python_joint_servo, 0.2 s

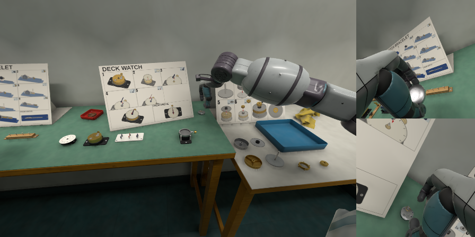R joints 93 81 -48 109 55 -76 57, 726 -566 74, 8 -3 -100, 87 -49 8, 26, tips 24 26 133, 25 90 135, 9 54 93. L joints 142 52 -104 101 45 -51 65, 929 241 142, 41 1 -91, -91 6 -41, 45, tips 22 -24 153, 30 -89 154, 7 -89 155. Torso joints 288. Camera 249 -53 400, 69 -50 -52, -59 -81 0
right.servo_j([1.630, 1.420, -0.837, 1.910, 0.955, -1.335, 0.987])
right.gripper.move(0.026)
right.move_thumb(0.024, 0.026, 0.133)
right.move_index(0.025, 0.090, 0.135)
right.move_middle(0.009, 0.054, 0.093)
left.servo_j([2.472, 0.907, -1.809, 1.760, 0.790, -0.887, 1.142])
left.gripper.move(0.045)
left.move_thumb(0.022, -0.024, 0.153)
left.move_index(0.030, -0.089, 0.154)
left.move_middle(0.007, -0.089, 0.155)
torso.move(0.288)

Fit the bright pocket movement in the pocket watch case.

right.servo_j([1.635, 1.386, -0.834, 1.818, 0.987, -1.352, 0.914])
right.gripper.move(0.027)
right.move_index(0.024, 0.090, 0.135)
left.servo_j([2.472, 0.908, -1.809, 1.761, 0.790, -0.887, 1.142])
left.gripper.move(0.030)
left.move_thumb(0.023, -0.039, 0.150)
left.move_index(0.030, -0.080, 0.153)
left.move_middle(0.007, -0.084, 0.153)
